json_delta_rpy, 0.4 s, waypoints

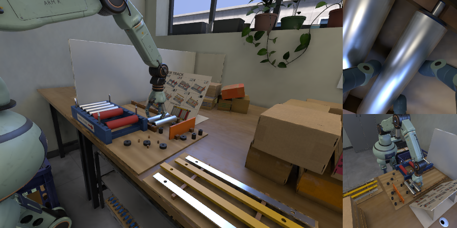R 577 14 787, -1 0 -100, 1 100 0, 51, tips 0 -34 147, 29 17 147, -29 17 147. Base. Camera 15 -581 1108, 71 62 -34, 67 -74 6

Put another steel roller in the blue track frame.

{"arm": {"position": {"x": 0.3, "y": 1.7, "z": -0.4}, "grip": 0.17, "thumb": {"thumb_x": 0.0, "thumb_y": 15.9, "thumb_z": -6.3}, "index": {"index_x": -15.7, "index_y": -11.2, "index_z": -7.1}, "middle": {"middle_x": 15.8, "middle_y": -10.1, "middle_z": -6.3}}, "base": {"forward": 0.1, "left": 0.0, "turn_left": 0.0}}
